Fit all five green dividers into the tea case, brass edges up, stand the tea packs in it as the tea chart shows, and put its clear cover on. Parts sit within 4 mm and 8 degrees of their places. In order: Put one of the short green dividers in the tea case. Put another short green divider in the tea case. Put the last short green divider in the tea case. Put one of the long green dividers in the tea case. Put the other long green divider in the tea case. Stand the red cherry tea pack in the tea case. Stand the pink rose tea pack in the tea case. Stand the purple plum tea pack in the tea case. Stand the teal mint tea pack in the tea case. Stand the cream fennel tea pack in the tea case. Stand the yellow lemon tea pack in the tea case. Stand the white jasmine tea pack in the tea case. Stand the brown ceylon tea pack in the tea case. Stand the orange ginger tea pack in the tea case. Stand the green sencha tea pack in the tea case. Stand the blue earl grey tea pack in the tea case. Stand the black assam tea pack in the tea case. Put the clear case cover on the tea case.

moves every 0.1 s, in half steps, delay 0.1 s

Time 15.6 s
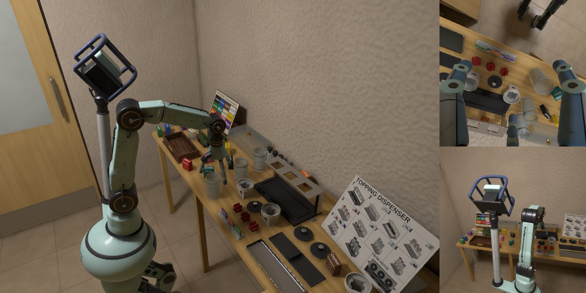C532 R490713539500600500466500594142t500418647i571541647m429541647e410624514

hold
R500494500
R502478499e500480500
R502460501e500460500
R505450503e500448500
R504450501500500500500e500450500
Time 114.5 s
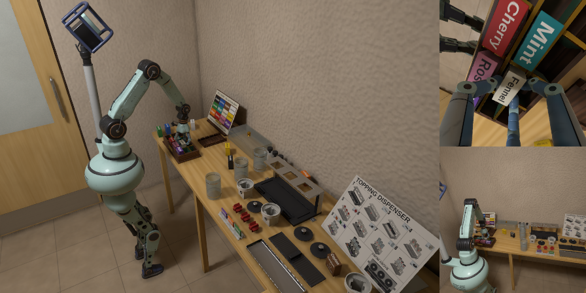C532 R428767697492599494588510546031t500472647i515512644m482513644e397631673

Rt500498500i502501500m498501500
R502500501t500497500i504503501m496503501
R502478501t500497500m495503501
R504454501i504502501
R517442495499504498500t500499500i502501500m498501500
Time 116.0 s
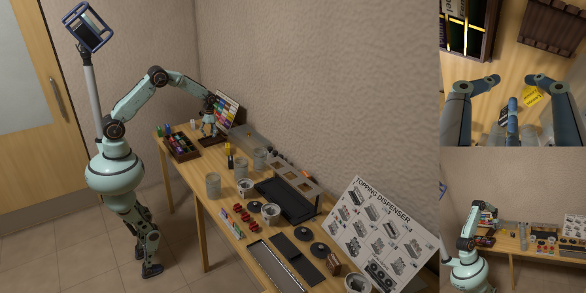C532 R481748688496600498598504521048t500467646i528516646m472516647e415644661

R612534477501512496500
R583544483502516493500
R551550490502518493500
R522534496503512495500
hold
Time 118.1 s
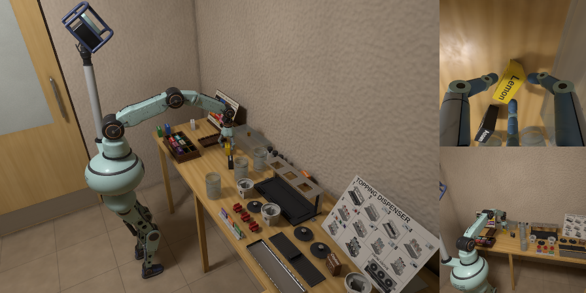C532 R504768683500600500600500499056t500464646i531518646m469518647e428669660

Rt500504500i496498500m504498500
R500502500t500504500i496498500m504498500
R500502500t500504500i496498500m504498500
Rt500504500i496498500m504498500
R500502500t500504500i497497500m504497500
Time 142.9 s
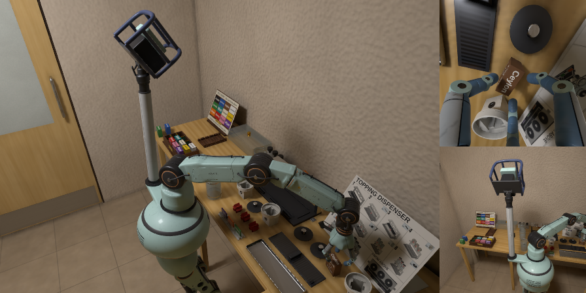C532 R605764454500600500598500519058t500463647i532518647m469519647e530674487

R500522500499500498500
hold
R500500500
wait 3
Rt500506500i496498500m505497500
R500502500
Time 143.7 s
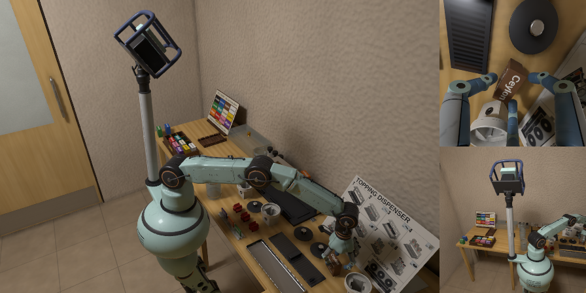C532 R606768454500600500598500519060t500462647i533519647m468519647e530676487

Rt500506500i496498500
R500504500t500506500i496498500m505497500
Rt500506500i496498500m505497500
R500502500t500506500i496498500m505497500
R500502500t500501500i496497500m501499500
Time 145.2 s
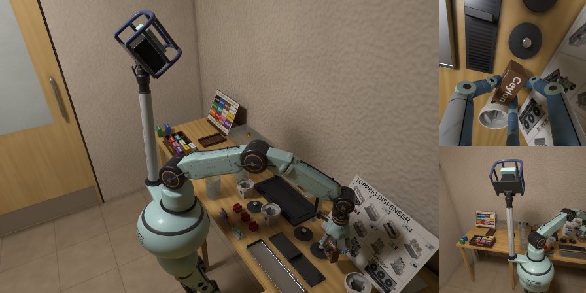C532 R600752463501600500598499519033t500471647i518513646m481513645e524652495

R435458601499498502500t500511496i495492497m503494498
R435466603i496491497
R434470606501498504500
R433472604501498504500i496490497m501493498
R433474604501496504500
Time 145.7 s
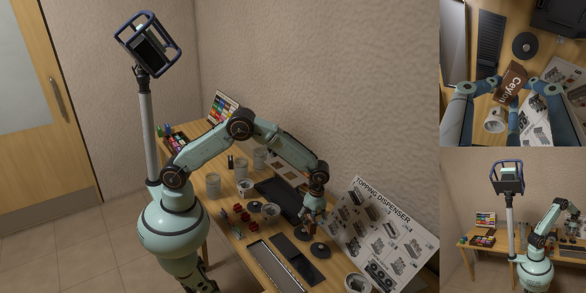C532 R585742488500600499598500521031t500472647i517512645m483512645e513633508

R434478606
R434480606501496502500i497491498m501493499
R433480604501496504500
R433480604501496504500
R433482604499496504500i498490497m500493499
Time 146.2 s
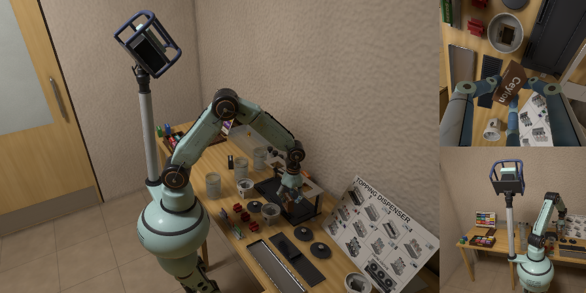C532 R565735519499600499597502524031t500471647i517512646m482512645e496618524

R434482606499496504500
R434480606501494504500
R433480604501494504500
R432482606501494504500
R432484606501494504500
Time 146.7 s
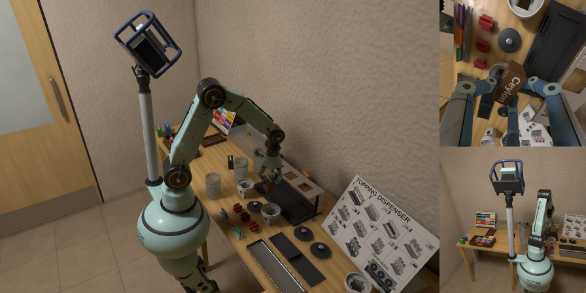C532 R547730548497600497596504529031t500471647i517511645m482511645e483611533

R432484606501494504500
R433484604499494504500
R433486604499492504500
R434488606501492504500
R435490608502494506500
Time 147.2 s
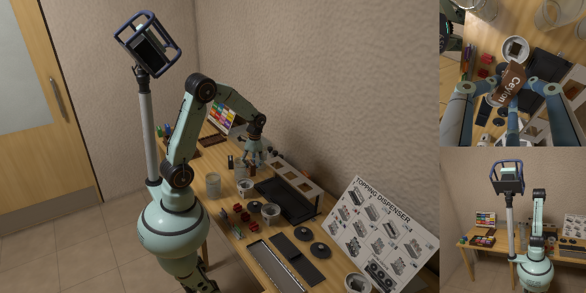C532 R530727573495600496594507534031t500471647i517511645m482511645e476610539

R435492608502494506500
R435494610501494504500
R435498610501494504500
R436502611501494504500
R436508611501496504500
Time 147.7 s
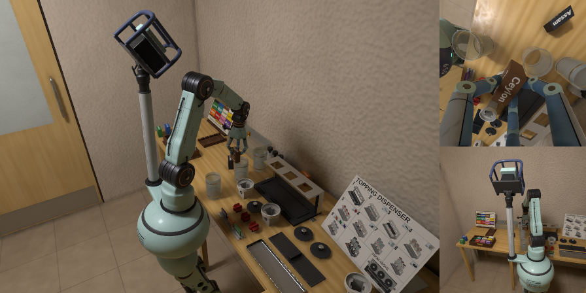C532 R511725605492600495591510540031t500471647i517511645m482511645e472613553

R438512611501496504500
R438516613
R440522612502496501500
R440526612502496501500
R441530610
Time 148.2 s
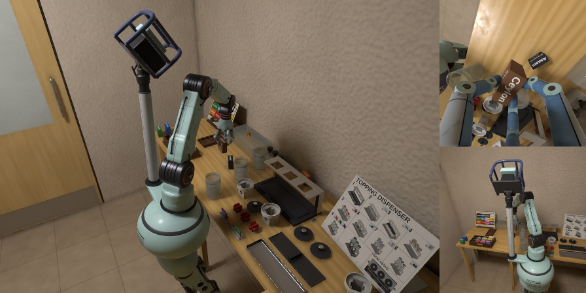C532 R494729634490599494589511543031t500471647i517511645m482511645e471622572

R446532604501498502500
R452530590
R464526570502498501500
R482516538
R496506514
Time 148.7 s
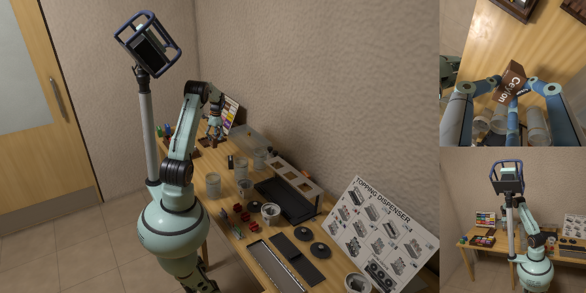C532 R483736656490599494589512545031t500471647i517511645m482511645e468633585

R501500502
R500500500
B499501500
B497504500
B494508500
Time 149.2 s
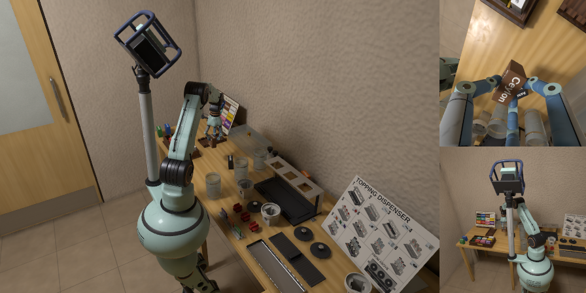C532 R482736658489599495589512545031t500471647i517511645m482511645e467634587

B490514500
B486520500
B482526500
B479530499
B476533499
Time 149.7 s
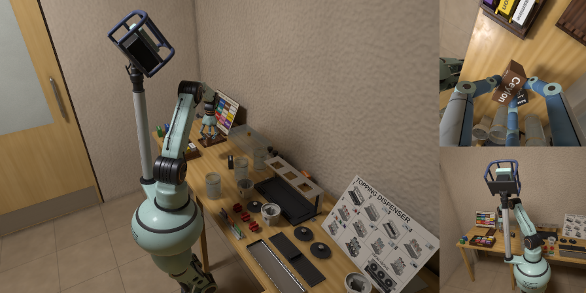C532 R471736664489599495589512545031t500471647i517511645m482511645e455634593

B475534500
B474535500
B474535500
B475535500
B477532500
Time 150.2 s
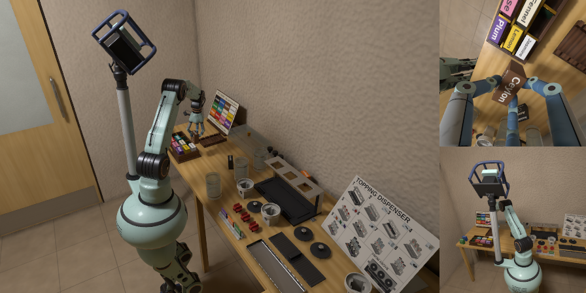C532 R450736674489599495589512545031t500471647i517511645m482511645e434634604

B479529499
B482525499
B486520500
B490514500
B494508500
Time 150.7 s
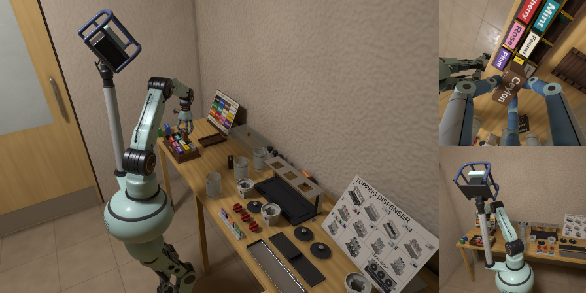C532 R436736681490599495589512545031t500471647i517511645m482511645e422634610

hold
hold
hold
hold
hold
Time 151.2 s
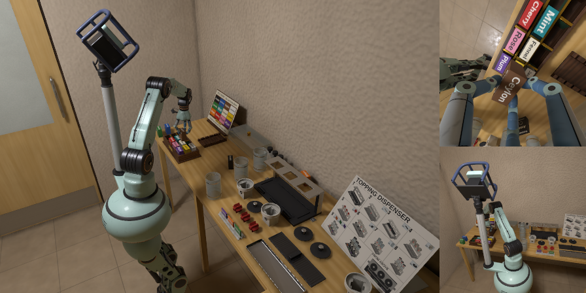C532 R434736682489599495589512545031t500471647i517511645m482511645e419634611

R508502529
R517506560
R522522579
R523534581
R517542560
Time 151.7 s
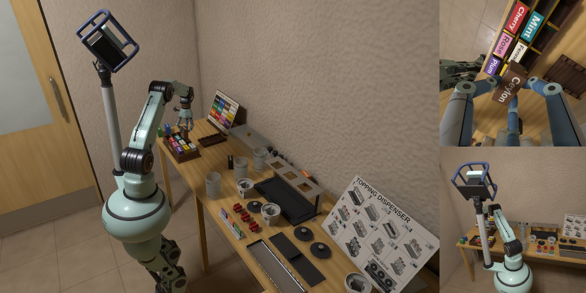C532 R438739695489599494589512545031t500471647i517511645m482511645e422650622

R509542533
R504526513
hold
R500502500
hold
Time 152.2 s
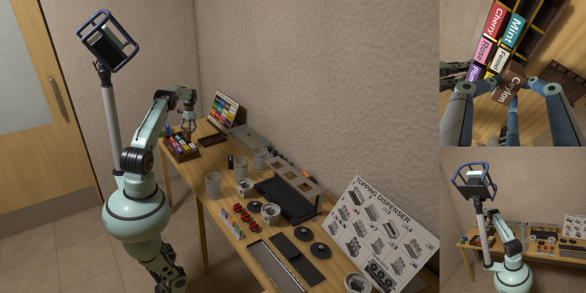C532 R440746702489599495589512545031t500471647i517511645m482511645e423657626

hold
hold
hold
R497512505501496498500
R496526507503494495500
R495538505
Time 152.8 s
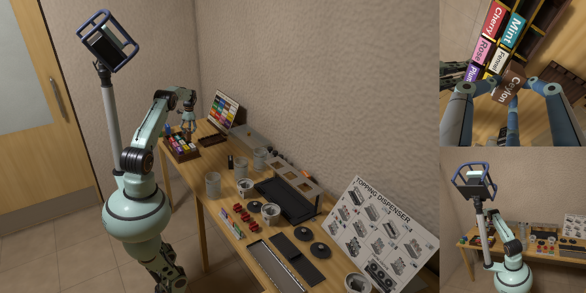C532 R439748702491599495588511546031t500471647i517511645m482511645e422657626

R499546502
R500548500500498500500
R500548500
R498548501
R498546501
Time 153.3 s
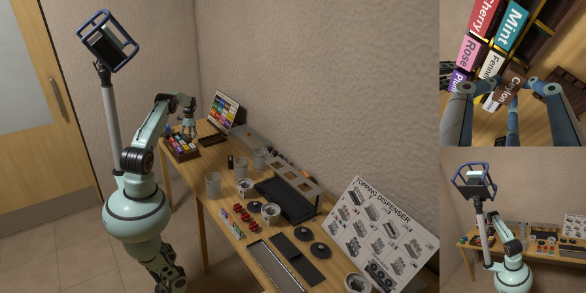C532 R439762703491600495587510548031t500471647i517511645m482511645e422665629

R498536501
R500528500
R500514500
R499510498t500513495i499492498m499494499
hold
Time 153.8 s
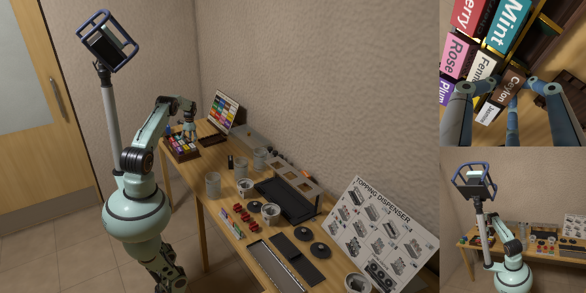C532 R439767703492600496587509548031t500470647i517510645m482510645e423667630

hold
Rt500507498i500496500m500497500
R500510500t500500501i500500501m500500501
R502510499t500498500i502501500m498501500
R502504499t500497499i504502500m496502500
R502484499t500497499i505503501m495503501
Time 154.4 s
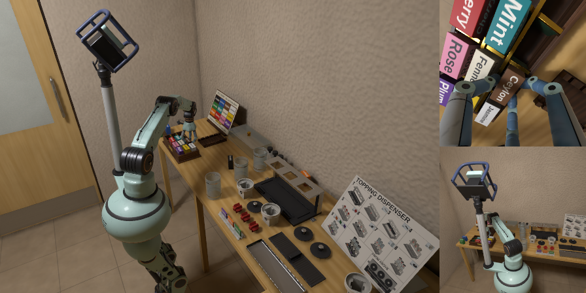C532 R439767703492600496587509548034t500466648i517510644m482510644e423668630

R504458499
R512440490
R527438478i502501500m498501500
R557452459500502500500t500503500i505503501m496503501
R583470441501504498500i505503501m496503501
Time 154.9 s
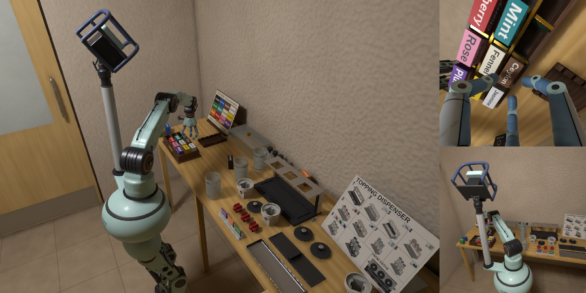C532 R443755700492600496587509548043t500464647i522513645m477513645e425657625

R595492432500506494500i505502501
R595510432502508491500i503501501m498502501
R579522443502506491500
R562520456500504494500
R534514474m499500500
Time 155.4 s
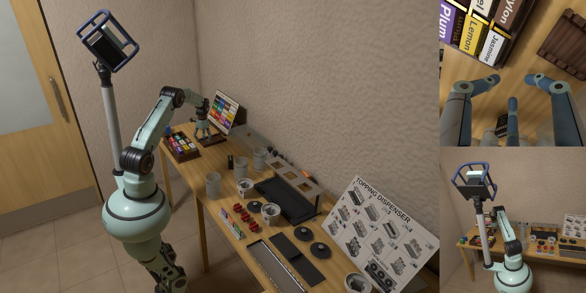C532 R465755684497600498590504543048t500467647i528516646m473516646e434650617

hold
hold
hold
B501498500
B504493500
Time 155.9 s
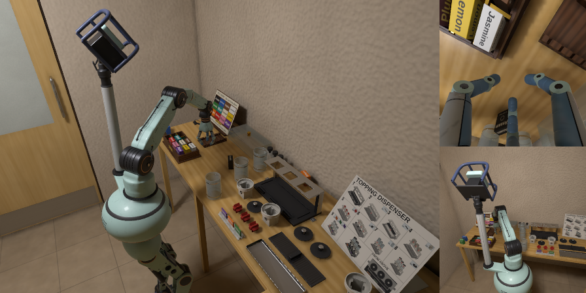C532 R469757681498600498590503543049t500467647i528516647m472516646e436650616

B509486500
B514480500
B517474501
B519470501
B521467501
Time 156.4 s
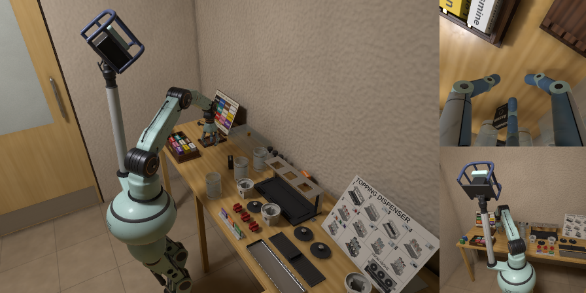C532 R479757675498600498590503543049t500467647i528516647m472516646e448650609

B522466500
B521467500
B519470500
B517474501
B513479501
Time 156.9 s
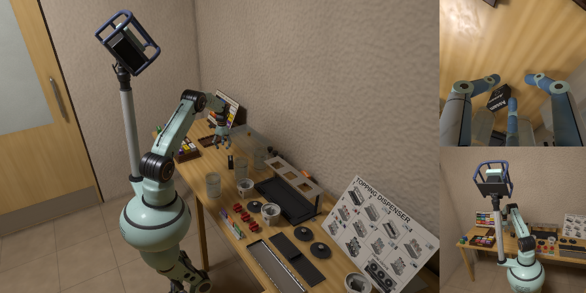C532 R498757665498600498590503543049t500467647i528516647m472516646e465650599

B509485500
B505492500
B506497500
B516496500
B527492500
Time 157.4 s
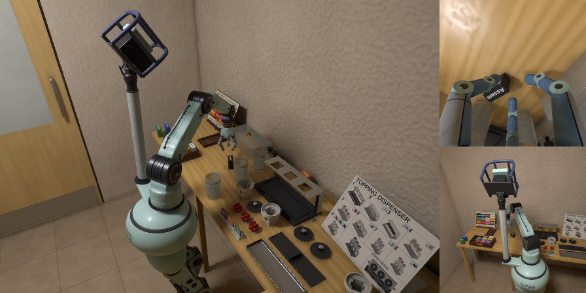C532 R503757662498600498590503543049t500467647i528516647m472516646e472650597

B532490500
B527491500
hold
hold
hold
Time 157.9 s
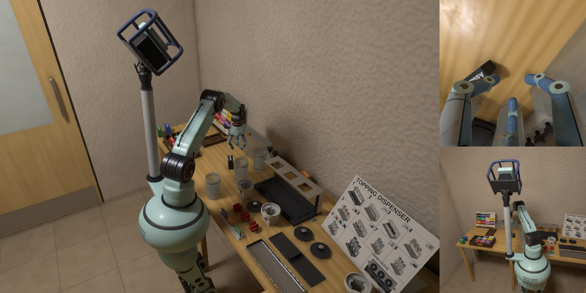C532 R517757664497600498590504543049t500467647i528516647m472516646e483650599

hold
hold
hold
hold
hold
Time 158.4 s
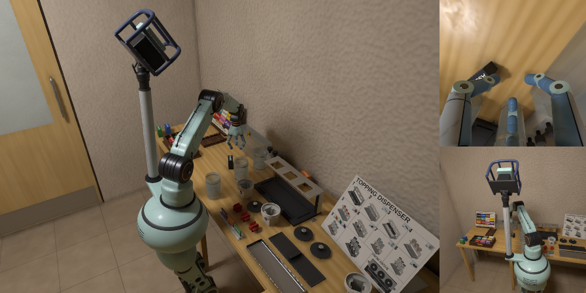C532 R516757664498600498590503543049t500467647i528516647m472516646e483650599

hold
hold
R517472487501504496500
R534444472504508493500
R554426456506510490500
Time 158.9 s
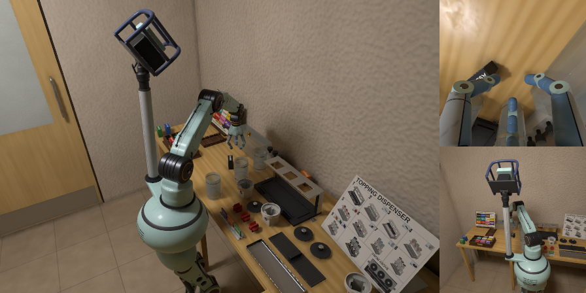C532 R518753662500600498591501541049t500467647i528516647m472516646e483645595

R568428446504508493500
R583436439501504496500
R590446437499502498500
R595452438499502498500
R594456436
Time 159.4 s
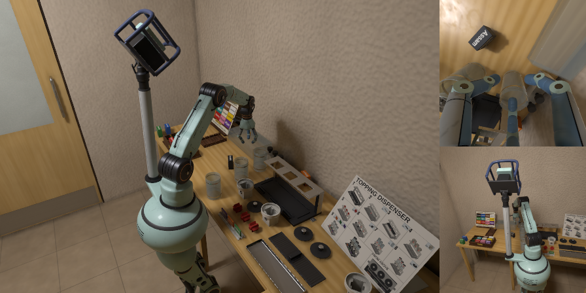C532 R536737648505600501593495537049t500467647i528516647m472516646e487636584

R594458436
R594458436
R596460434
R596464434
R597472431499502498500
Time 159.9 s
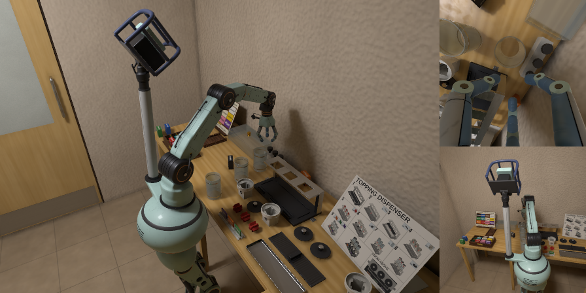C532 R565724628505600501593495536049t500467647i528516647m472516646e499636573

R599480431501502498500
R599492431501502496500
R599508431501504496500
R594530434503504495500
R587552440502506493500
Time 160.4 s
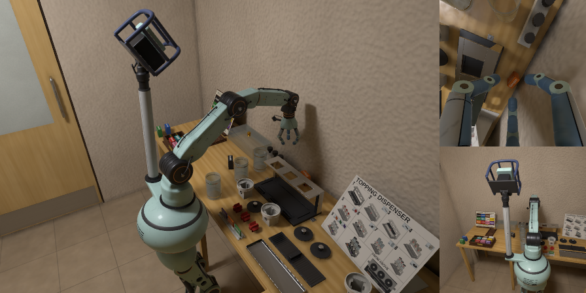C532 R591722609507600502594493534049t500467647i528516647m472516646e513647566

R573576450502506493500
R557598459504506493500
R538610473504508491500
R523610485504508491500
R510598493504506493500
